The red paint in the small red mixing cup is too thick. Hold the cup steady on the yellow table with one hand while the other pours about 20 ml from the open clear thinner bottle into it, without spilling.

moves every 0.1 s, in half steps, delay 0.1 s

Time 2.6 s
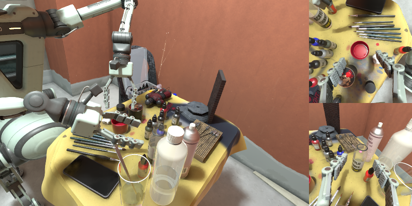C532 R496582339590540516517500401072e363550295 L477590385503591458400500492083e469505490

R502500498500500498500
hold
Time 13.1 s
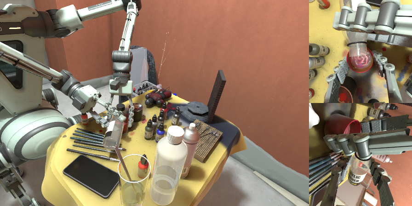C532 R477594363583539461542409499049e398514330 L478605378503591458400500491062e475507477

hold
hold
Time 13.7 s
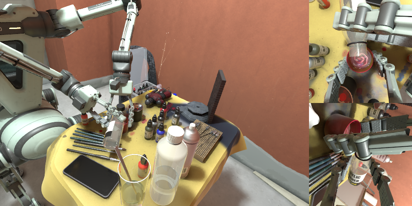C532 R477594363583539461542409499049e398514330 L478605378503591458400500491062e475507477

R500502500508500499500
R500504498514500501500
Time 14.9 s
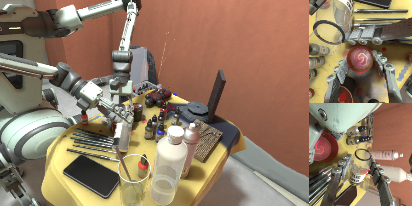C532 R485589361584551482536423448049e387518314 L478605378503591458400500491062e475507477

R525482484534506494500
R526484482536504494500
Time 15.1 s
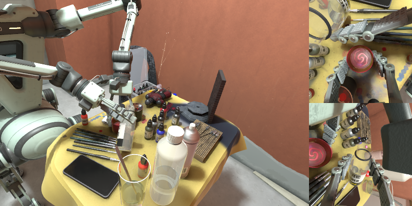C532 R488587360585551487533430437049e385520311 L478605378503591458400500491062e475507477

R524486480536504494500
R524488480534506494500
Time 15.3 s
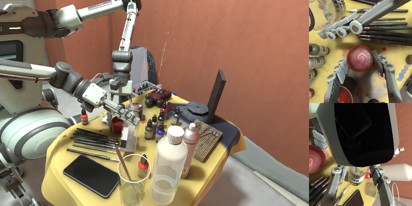C532 R491585357586551493531439427049e382522308 L478605378503591458400500491062e475507477

R524488478534506494500
R525490476533506496500
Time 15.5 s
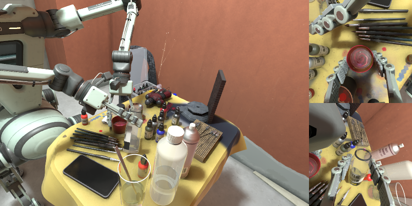C532 R494584355586550498528448419049e380525305 L478605378503591458400500492062e475507477

R525492474533506496500
R527494473534506494500
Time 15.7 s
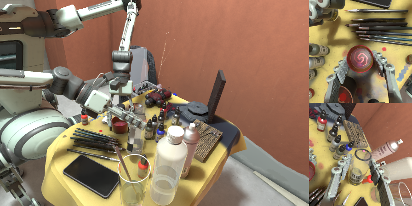C532 R496583353587549501526456414049e378528303 L478605378503591458400500491062e475507477

R530494471534506494500
R534498470536506494500
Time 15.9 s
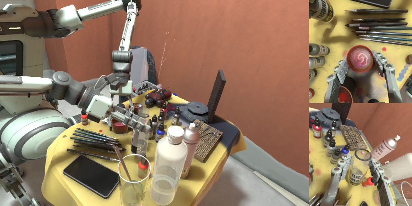C532 R500582349588547507522471407049e376532302 L478605378503591458400500491062e475507477

R538502472534506494500
R538510472529504495500
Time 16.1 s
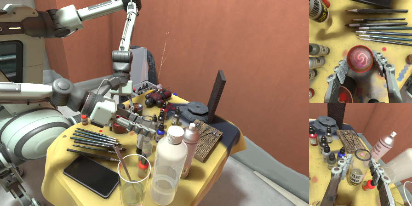C532 R504582346589544511520484403049e376535301 L478605378503591458400500491062e475507477

R537516476525504497500
R527524485517504497500
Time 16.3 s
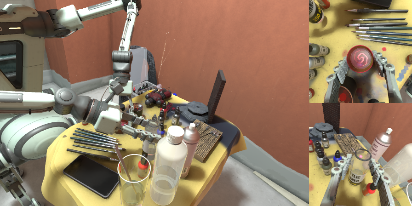C532 R508584343590541515519494402049e377538302 L478605378503591458400500491062e475507477

R516524493509502498500
R506518499
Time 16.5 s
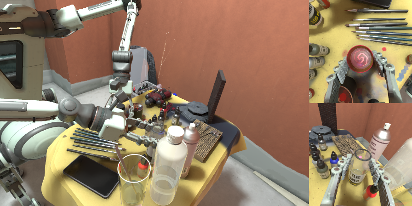C532 R511587342591540516517499402049e378542303 L478605378503591458400500491062e475507477

R502510500
hold
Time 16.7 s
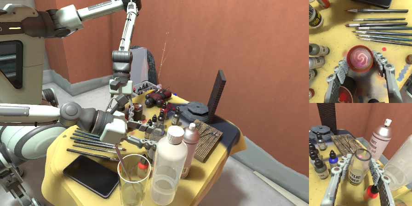C532 R512588342591539516517500402049e378544303 L478605378503591458400500492062e475507477

R500502500
hold
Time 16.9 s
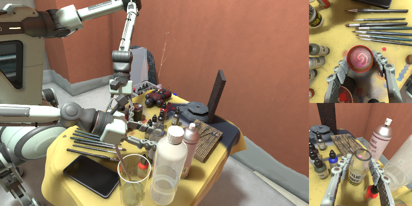C532 R512588341591539516517500402049e378545304 L478605378503591458400500491062e475507477

hold
hold
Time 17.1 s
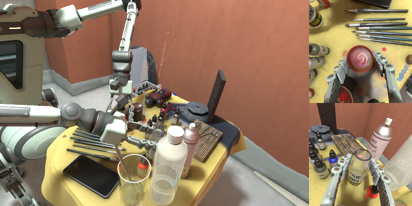C532 R512588341591539516517500402049e378545304 L478605378503591458400500491062e475507477

hold
hold
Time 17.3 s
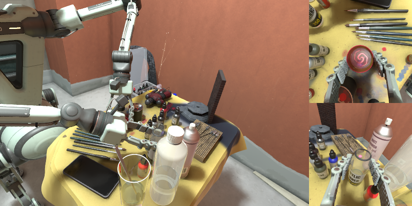C532 R512589341591539516517500402049e378545304 L478605378503591458400500491062e475507477

hold
hold
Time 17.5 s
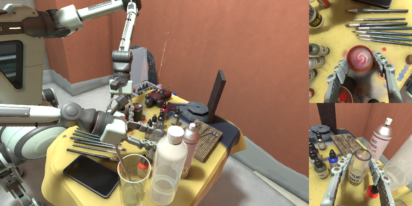C532 R512589341591539516517500402049e378545304 L478605378503591458400500491062e475507477

hold
R500500500500500500524 L500500500500500500521
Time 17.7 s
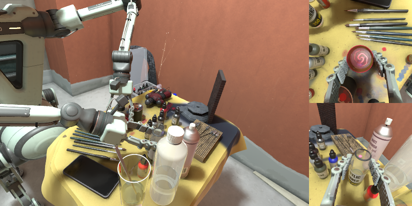C532 R512589342591539516517500402049e378545304 L478605378503591458400500491062e475507477

hold
hold
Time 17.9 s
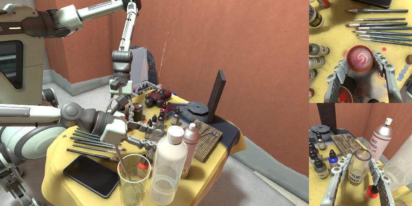C532 R512589342591539516517500402049e378545304 L478605378503591458400500491062e475507477

hold
hold
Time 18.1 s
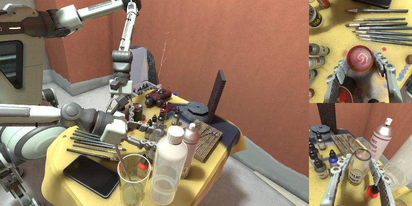C532 R512589342591539516517500402055e378545304 L478605378503591458400500491068e475507477

hold
R498500500
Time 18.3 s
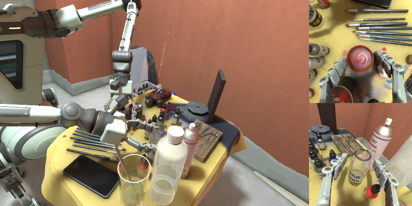C532 R512588342591539516517500402073e378545304 L478605378503591458400500491083e475507477

R492496499 L499492504
R482492497 L498482510
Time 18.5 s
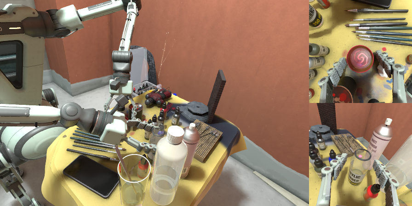C532 R511588341591539516517500402073e378545304 L478605378503591458400500492083e475507477

R468484496 L499466516
R455476492 L498450522
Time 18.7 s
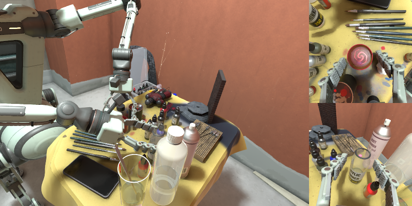C532 R509587341591539516517500401073e377544302 L478602379503591458400500492083e474506479

R447466490 L497434528
R445456492 L498424532
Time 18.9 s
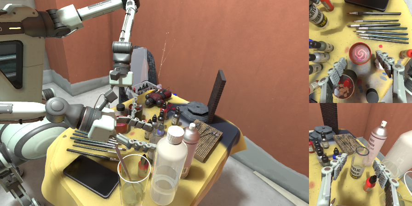C532 R503584340591539516517500401073e372544299 L478596382503591458400500491083e472506484

R445452492 L496422532500500500500
R449450491 L496426530
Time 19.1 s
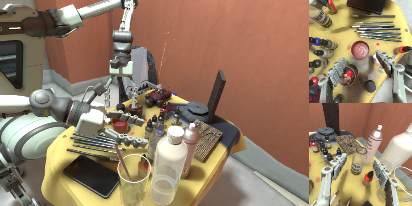C532 R497579339591539516517500401073e366541296 L477587386503591458400500491083e469505491

R461462493 L498442524
R474474497 L499460516
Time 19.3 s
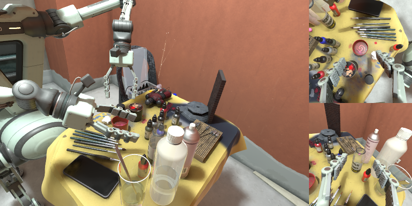C532 R491574338591539516517500401073e361537293 L477579389504590457400500491083e466506497

R488488498 L501480508
R496496497
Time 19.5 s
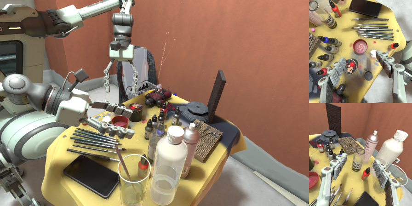C532 R489571338591539516517500401073e358534292 L477575391503591458400500491083e465506500

hold
hold
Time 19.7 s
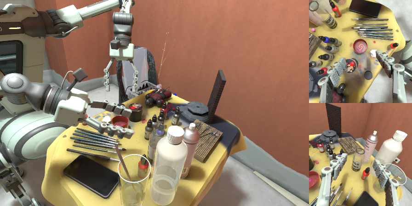C532 R489571338591539516517500401073e358534292 L477575391503591458400500491083e464506500

hold
hold
